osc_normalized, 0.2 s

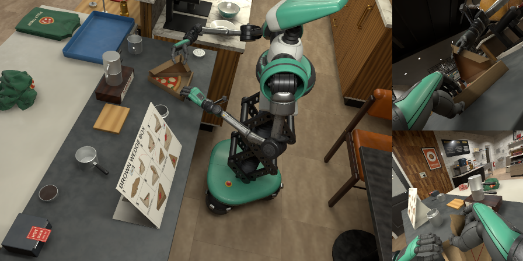R 506 -53 1045, -24 81 -54, 91 38 16, 20, tips 17 24 124, 16 73 125, 7 45 62, -11 43 56, -22 41 51. L 441 45 917, 67 -38 -64, -56 31 -77, 21, tips 15 -29 124, 22 -66 126, 4 -65 125, -12 -65 122, -27 -68 109. Base. Camera 299 1255 2096, 3 -64 -77, -98 -17 10

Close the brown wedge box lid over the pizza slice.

[-0.017, 0.065, -0.046, -0.212, -0.058, 0.003, 0.89, 0.000, -0.025, 0.007, 0.001, 0.025, 0.007, 0.000, 0.000, 0.000, 0.000, 0.000, 0.000, 0.000, 0.000, 0.000, 0.000, 0.000, 0.000, 0.000, 0.000, 0.000, 0.87, 0.000, 0.000, 0.000, -0.004, 0.004, -0.006, 0.000, 0.000, 0.000, 0.000, 0.000, 0.000, 0.000, 0.000, 0.000, 0.000, 0.000, 0.000]
